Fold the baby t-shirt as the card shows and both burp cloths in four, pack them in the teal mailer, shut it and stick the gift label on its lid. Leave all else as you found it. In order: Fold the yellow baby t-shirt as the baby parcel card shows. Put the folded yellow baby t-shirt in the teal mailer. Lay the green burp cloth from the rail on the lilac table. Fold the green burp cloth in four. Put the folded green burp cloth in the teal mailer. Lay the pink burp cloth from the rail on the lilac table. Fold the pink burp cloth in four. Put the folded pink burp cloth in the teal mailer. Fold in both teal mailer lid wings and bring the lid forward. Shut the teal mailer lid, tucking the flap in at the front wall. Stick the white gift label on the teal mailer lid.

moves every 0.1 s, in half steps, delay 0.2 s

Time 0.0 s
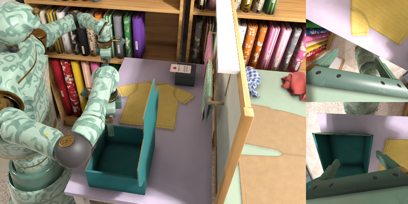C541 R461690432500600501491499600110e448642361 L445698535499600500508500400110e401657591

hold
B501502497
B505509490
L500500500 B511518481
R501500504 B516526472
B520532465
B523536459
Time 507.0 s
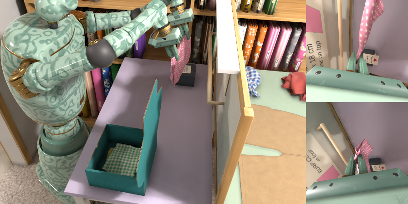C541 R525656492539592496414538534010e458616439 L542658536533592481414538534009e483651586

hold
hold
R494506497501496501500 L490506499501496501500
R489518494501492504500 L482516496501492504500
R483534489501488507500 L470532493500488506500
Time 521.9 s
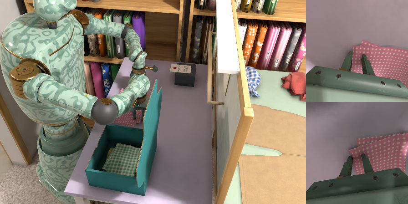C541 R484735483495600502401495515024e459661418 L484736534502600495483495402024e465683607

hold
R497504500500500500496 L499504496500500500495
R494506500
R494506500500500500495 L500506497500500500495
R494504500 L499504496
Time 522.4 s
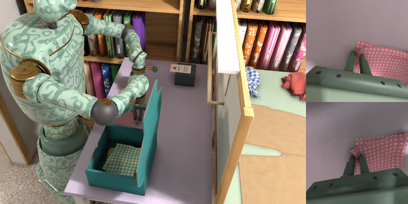C541 R483735483496600502401495515015e459661417 L484736533502600494483495402016e465683606

R496504499500500500495 L499504496501500501494
R492506500500500500495 L499504493501500501494
R492506500 L497506492
R492504500 L497504494
R494506500
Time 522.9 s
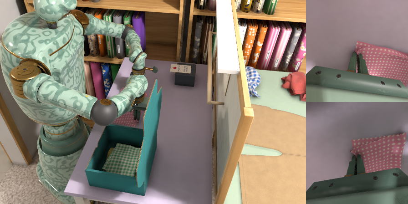C541 R482735484496600503401496515003e459661417 L484736531501600495483495402006e466683605

L499504499500500500490
hold
hold
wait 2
R494496500 L497496497501500501500
R492488500500502503500 L496488499503500503500
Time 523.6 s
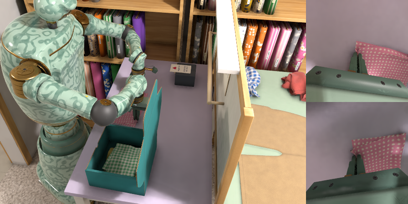C541 R481735484496600503401496515003e459661417 L483736531501600495483495402003e466683604

R490478501500502503500 L493478499504500504500
R489472503501500504500 L492472500504500507500
R490468501501500504500 L493470499504500507500
R490470501 L493472499506500506500
R492474503500500503500 L493474499506500506500
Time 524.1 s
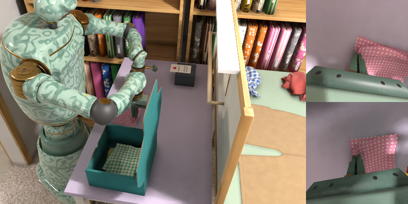C541 R479730484493600503401493516003e459658416 L482731531497600498483498402003e469679603

R493478501500500503500 L494478500504500507500
L497488500
R497496500
hold
hold
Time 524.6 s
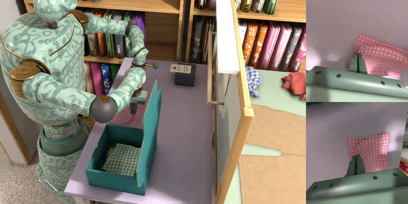C541 R478725484492600503402491516003e459656415 L481727531493600501483500401003e472675601

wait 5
R494492500500500503500 L496492501501500501500
R489482500 L490484501
R480470503500500503500 L484470501501502504500
R473460504500500506500 L479460501501502507500
R467454504501500507500 L476454501500502508500
R465452504 L475452503501502507500
